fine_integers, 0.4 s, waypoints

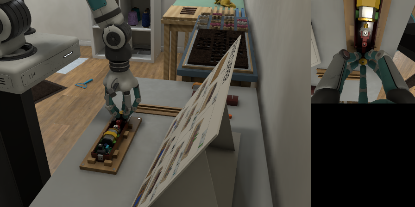R 400 58 856, 0 0 -100, -74 67 0, 26, tips 0 -21 147, 20 -7 147, 13 17 147, -12 17 147, -20 -6 146. Base. Camera 788 -694 1364, -30 82 -50, 94 34 0
39952,5755,85569,-12757,28701,17,2643,0,-2107,14655,1994,-686,14672,1274,1728,14694,-1243,1706,14651,-1994,-650,14647,0,0,0

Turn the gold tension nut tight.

39966,5741,85495,-20778,23603,5,2625,0,-2161,14597,1981,-682,14674,1293,1674,14618,-1250,1716,14648,-2018,-668,14660,-1,4,0
